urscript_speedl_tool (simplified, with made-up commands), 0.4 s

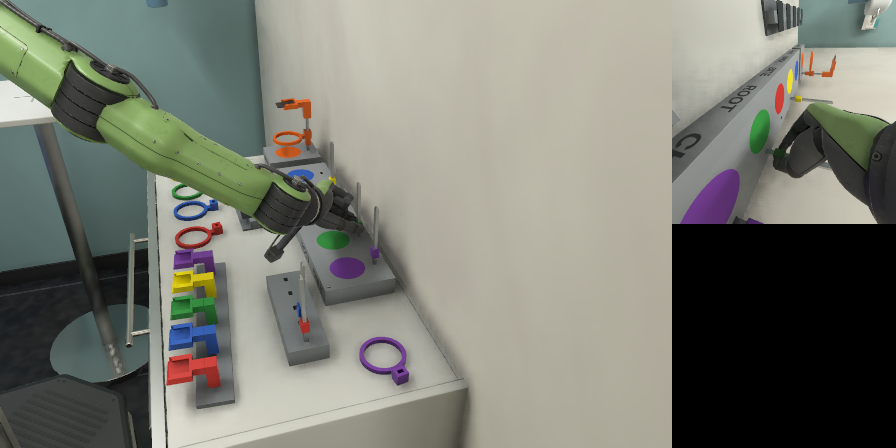R 35 541 841, 78 57 23, -28 -1 96, 2, tips 16 34 124, 17 59 125, 7 45 63, -10 43 55. Base. Camera 602, 0 54 84, 100 0 0

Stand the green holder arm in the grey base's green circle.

speedl(in_tool([0.000, 0.000, -0.002, -0.01, 0.00, -0.01]), a=5)
rq_move(241)
set_thumb([-0.003, -0.029, 0.007])
set_index([-0.004, 0.028, 0.008])
set_middle([0.000, 0.000, 0.000])
set_ring([0.000, 0.000, 0.000])
set_base([0.000, 0.000, 0.000])
